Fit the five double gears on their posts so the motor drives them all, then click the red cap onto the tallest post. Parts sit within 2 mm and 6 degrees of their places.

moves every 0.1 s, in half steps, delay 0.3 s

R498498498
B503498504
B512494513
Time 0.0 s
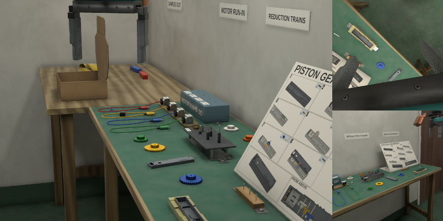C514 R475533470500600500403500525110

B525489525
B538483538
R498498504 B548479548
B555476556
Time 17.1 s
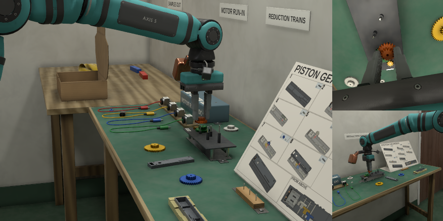C514 R524591588500600500405500469022

R498504498
R498508500
R498508500
R498508498
R498510498
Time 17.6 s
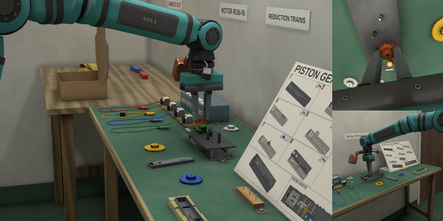C514 R524592587500600500405500468022

R498510498
R498510498
R498510498
R498508498
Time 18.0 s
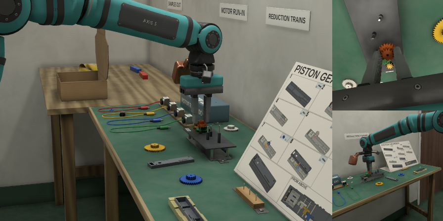C514 R524594588500600500405500468022

R498508498
R498508498
R498508498
R498506498
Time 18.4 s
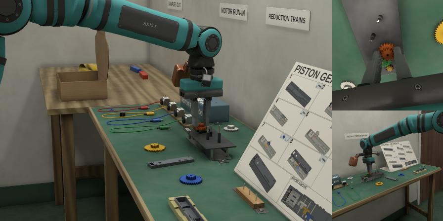C514 R524597588500600500405500468022

R498504498
hold
hold
R498500498500498500510
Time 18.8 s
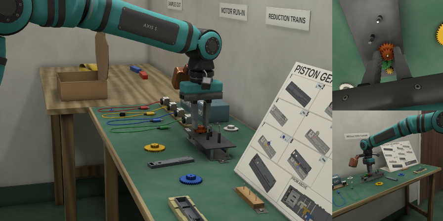C514 R524598588500600500405500468022

R498500498500498500508
hold
hold
hold
hold
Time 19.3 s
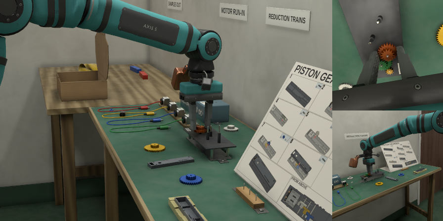C514 R524598588500600500406500467030

R499486494
R497466488
R494448463
R490440428502502500500
R486446392
R483462365500504500500
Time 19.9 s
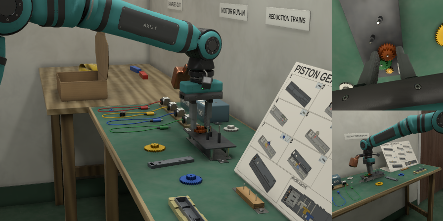C514 R523596587500600500406500467030

R482478355
R480490351
R480498349500502500510
R480504349
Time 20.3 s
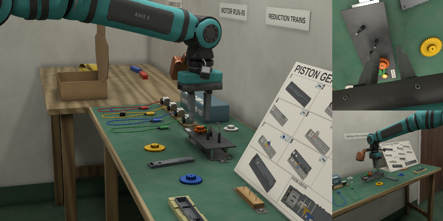C514 R521587568500600501405500468030

R482516353498504500500
R483530363498504500500
R484546386
R489558414
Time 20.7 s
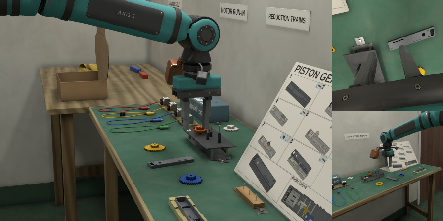C514 R517587542500600501405500470040

R494558447498502500500
R497550472
R497532488
hold
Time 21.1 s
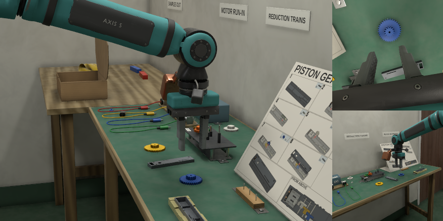C514 R515594525500600501404500471040

R498504498
hold
hold
hold
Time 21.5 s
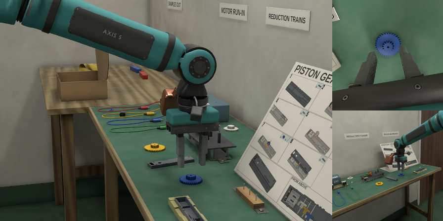C514 R515602521500600500404500472040

R498508498
R496520498500498500500
R496530498500496500500
R498528498
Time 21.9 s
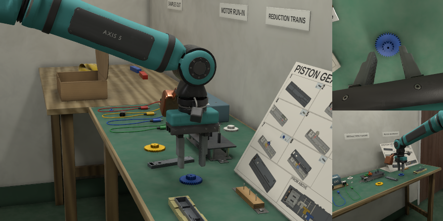C514 R515602521500600500404500472040

R500522498502496498500
R498514498
R498508498
R498502498500500500500
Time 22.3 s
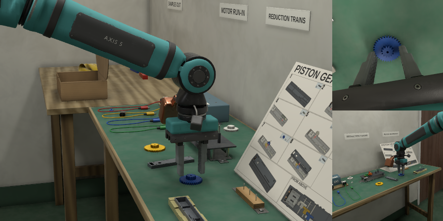C514 R515607521500600500405500470040

hold
R498498498500500500471
hold
hold
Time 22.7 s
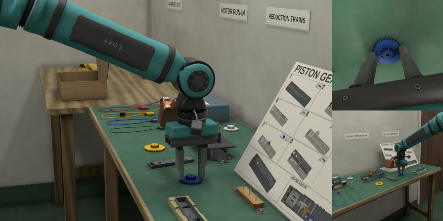C514 R514609521500600500405500469040

hold
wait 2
R500474500
R500450504500502500500
R502412516
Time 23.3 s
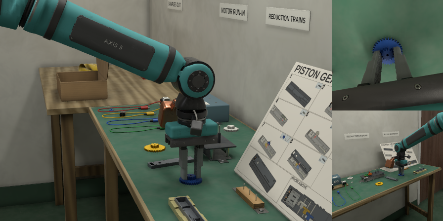C514 R514609521500600500405500469022

R506392535
R517386566500504500500
R524400595
R531428622500506502500
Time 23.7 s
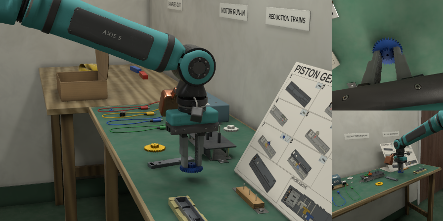C514 R515596524500600500405501470022

R535454639
R536478647502504500500
R536492649502504500500
R534504645502506498500
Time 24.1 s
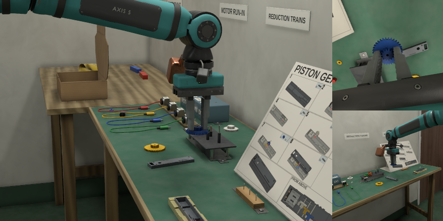C514 R520582543500600499404500473022

R533514636
R527524616502504498500
R522530591502504500500
R514534558
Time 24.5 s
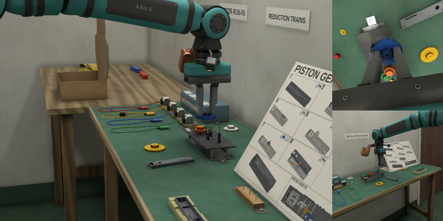C514 R526582566500600500403500476022

R508532533500504500500
R503520512
R500508502
hold
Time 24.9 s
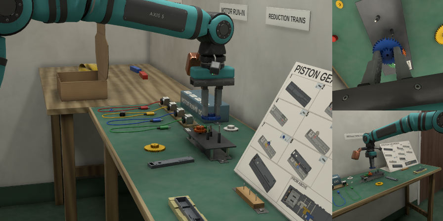C514 R531588581500600500402500478022

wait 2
R498500498
R498504498
R498506498
R498508500
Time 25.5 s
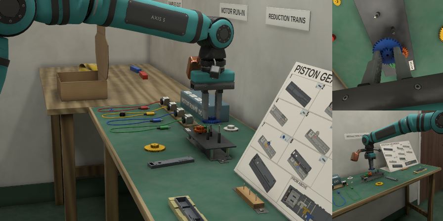C514 R531590582500600500402500479022

R498510500
R498510498
R498510498
R498510498
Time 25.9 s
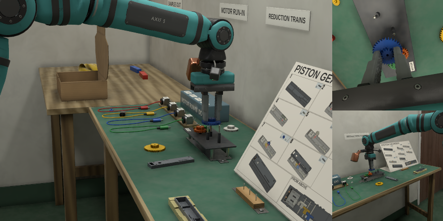C514 R531591582500600500402500479022

R498510498
R498510498
R498510498
R498510498
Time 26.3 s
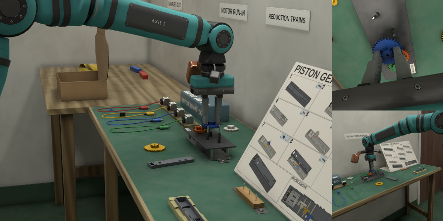C514 R531593582500600500402500479022

R500508498
R500506498
hold
hold
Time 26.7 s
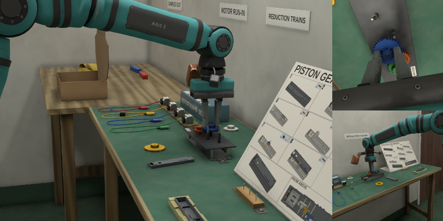C514 R531596582500600500402500479022

hold
R498498498502500500510
R498498498502500500508
hold
R498498498
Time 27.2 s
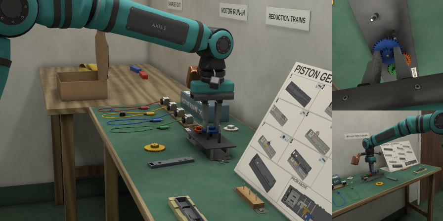C514 R531597582500600500402500479022

R502488504
R505472513500500498500
R514458534
R525454563500498498500
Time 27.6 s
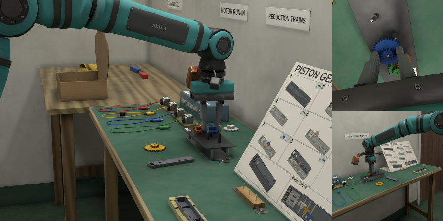C514 R531597582500600500402500479030

R536464591500496500500
R544476608
R548488614500496500510
R546496614500496500500
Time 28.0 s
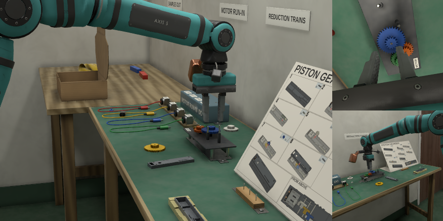C514 R534590589501600500402501478030

R546508614500496500500
R544522608500496500500
R538538593500496500500
R529550570502496500500
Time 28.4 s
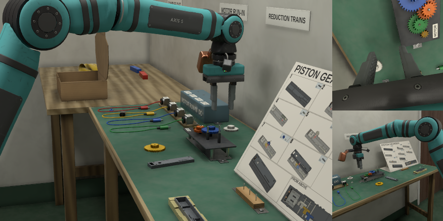C514 R543589609500600500403500476040

R517550544502496500500
R508544523
R503528508
R500514500
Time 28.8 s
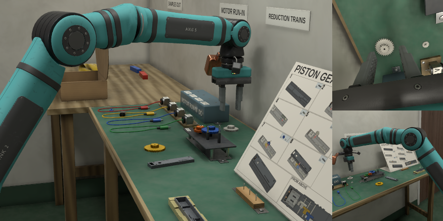C514 R549596625500600500404500473040

hold
hold
hold
R498508500500506498500
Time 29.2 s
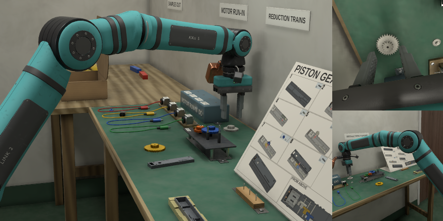C514 R550601627500600500404500473040

R498520500500512498500
R496528500500518500500
R498528498500518500500
R498522498
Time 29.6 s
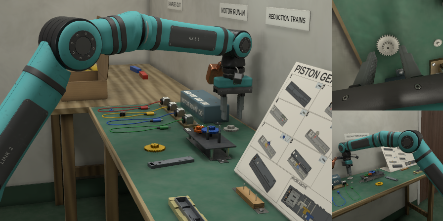C514 R550603627500600500403500476040

R498516498500506500500
hold
hold
hold
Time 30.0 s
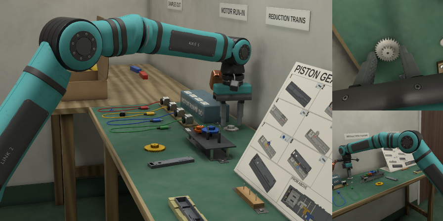C514 R550608627500600500401500483040

R498496498500500500471
hold
hold
hold
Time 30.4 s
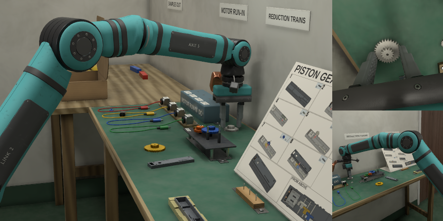C514 R550608627500600500401500484026

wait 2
R498476496
R497452494502500498500
R492420481
R484402464502498498500
R475400439500498500500
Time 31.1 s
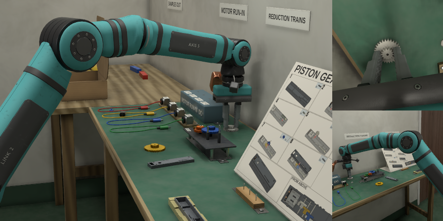C514 R550607627500600500401500484022

R467412418
R459438399500498502500
R454458388
R451476380500498500500
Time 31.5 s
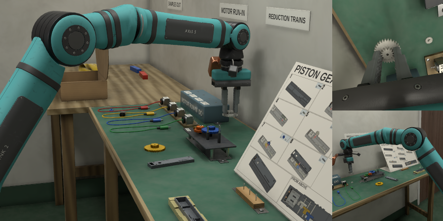C514 R547591620501600501401501483022

R451488378498498500500
R451496380
R452500384498498500500
R457502395500498500500
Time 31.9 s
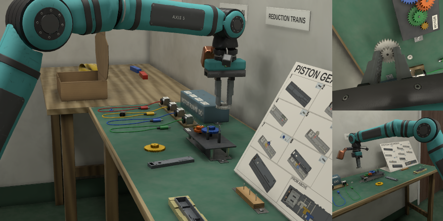C514 R539585601500600501402500482022

R464502409500498500500
R473506435
R481506456500498500500
R489504477
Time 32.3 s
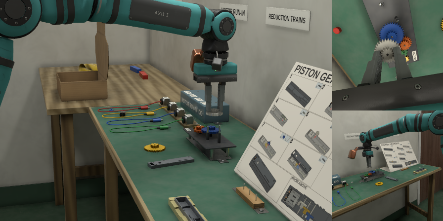C514 R532585584501600500402501481022

R493500487
hold
hold
hold
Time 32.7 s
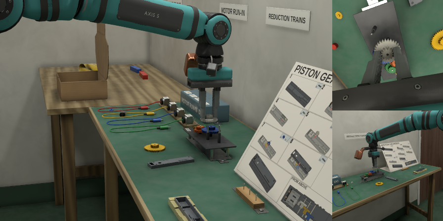C514 R528587575500600501402501480022

hold
R498502498
R498506498
R498510498
R498510498
R498510498
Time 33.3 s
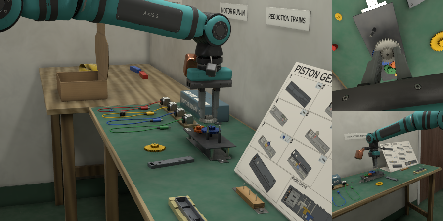C514 R528587574500600501402501480022

R498508500500500500500
R498508500
R498508498
R498510498
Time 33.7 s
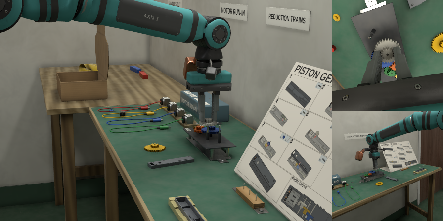C514 R528589574500600500402500480022

R498510498
R498510498
R498510498
R498510498
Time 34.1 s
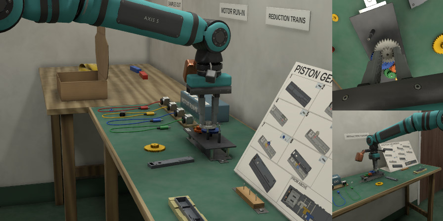C514 R528591574500600501402500480022

R498510498
R498508498
R498504498
hold
